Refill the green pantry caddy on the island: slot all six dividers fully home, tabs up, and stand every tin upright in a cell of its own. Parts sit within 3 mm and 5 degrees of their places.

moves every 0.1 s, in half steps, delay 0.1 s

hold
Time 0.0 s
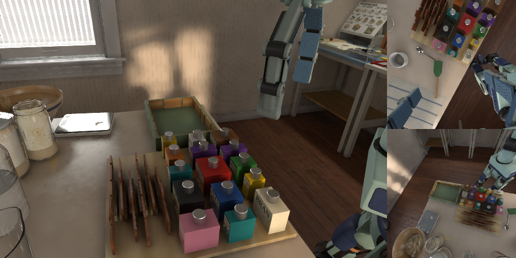C529 R533534335500600500554500584138e611460376

hold
hold
Re495500508
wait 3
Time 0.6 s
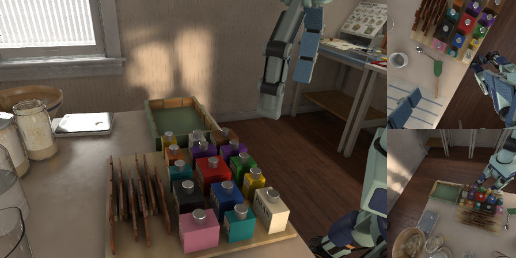C529 R533534336500600500555500584138e610460377

hold
hold
B501499501
B504496506
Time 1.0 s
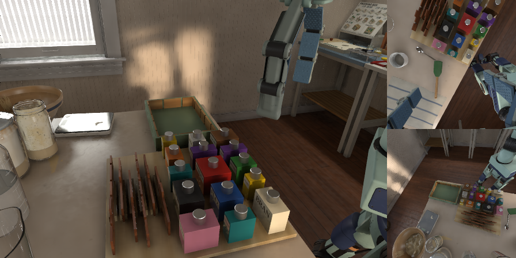C529 R533534335500600500554500584138e610460377

B510490515
B517483525
B524476534
B528472541
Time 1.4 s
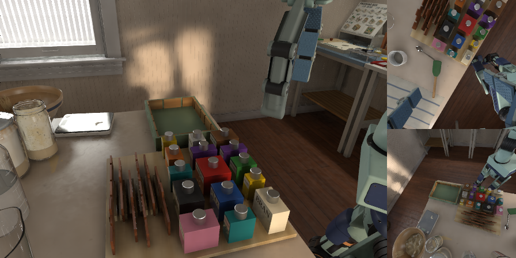C529 R534534337500600500550500587138e609460381

B531470545
B533469548
B533468548
B531470545
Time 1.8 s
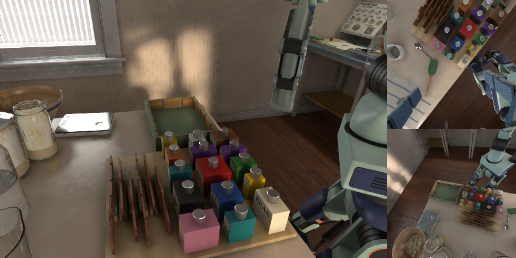C529 R535534342500600500537500593138e604460396

B528473540
B523478534
B517483525
B510490515
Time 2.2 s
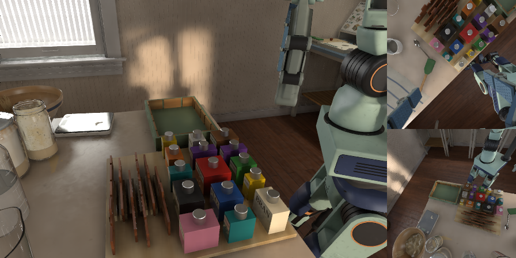C529 R536534347500600500526500597138e597460409

B504496506
hold
hold
hold
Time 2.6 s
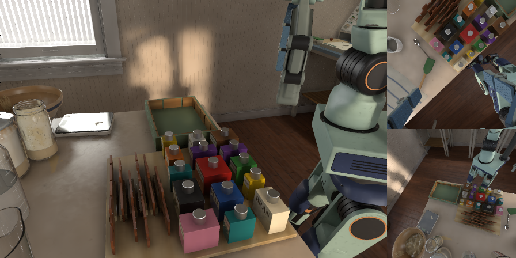C529 R536534347500600500524500597138e596460412

hold
R483498510500502500460
R462498523500506500460
R434500538500520500460
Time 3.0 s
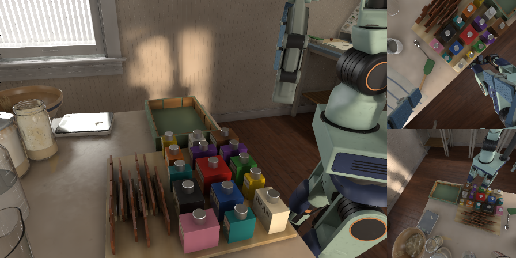C529 R533534349500600500526500597136e595460412

R412504552500536500460
R402508558500544500460
R400512559500548500460
R402518558501550502460
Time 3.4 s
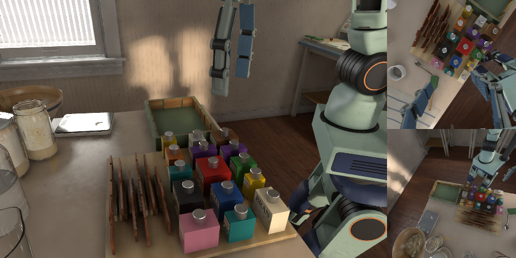C529 R514535360501600500551500586085e586462413

R403524557501548502460
R403530557501548502460
R405536556501546502471
R409546554501544502500
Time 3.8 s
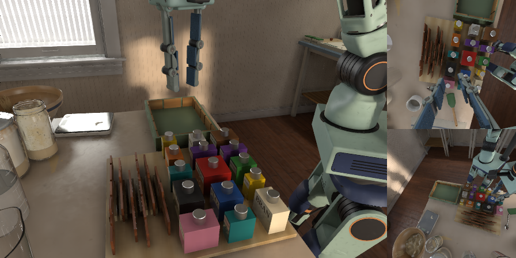C529 R493541372501600500578499562027e572467413

R414558551499542503500
R421570544499538503500
R431578540501532502500
R443592533501522502500
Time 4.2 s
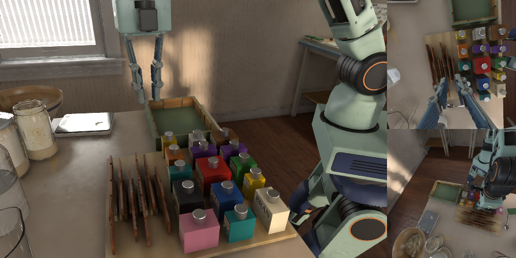C529 R475554383501600500593499536019e558476414

R455600525499512503500e458536512
R472598515e467530511
R484590508e475524506
R494566501
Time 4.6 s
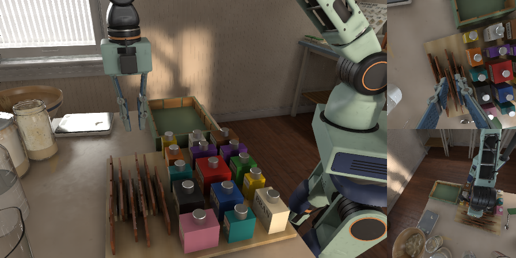C529 R466575388501600500596499527019e547485416

R498542501501500502500
R500518500
hold
hold
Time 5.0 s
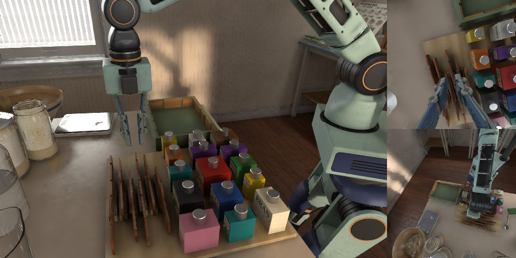C529 R466583388500600500596499528019e545487416

hold
R500528500
R502558499498500501500
R502572499
R500566500
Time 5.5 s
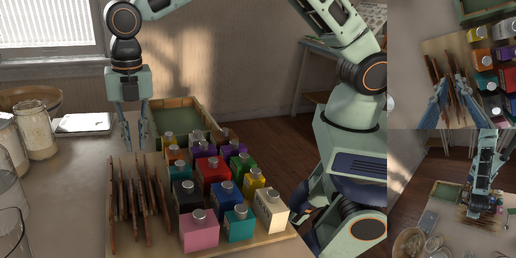C529 R466587388500600500596500528019e543489416

R500550500
R500534500
R500518500
R500508500
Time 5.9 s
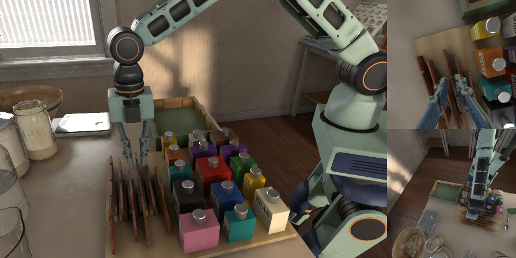C529 R466601388500600500596500527019e540492415

R500502500
R500502500500500500481
R500500500
hold
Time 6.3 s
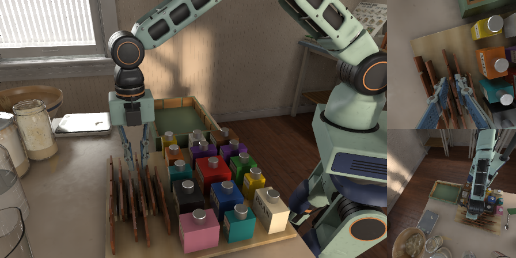C529 R466602388500600500596500527019e540493415

hold
hold
hold
hold
